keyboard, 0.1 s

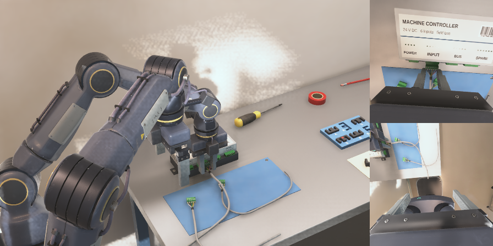R -62 725 860, 0 100 0, 44 0 -90, 110. L 20 1000 1166, 0 100 -1, 90 0 44, 27. Camera 1892, -3 58 81, 100 5 0

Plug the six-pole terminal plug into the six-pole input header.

L> a1 w3 x4
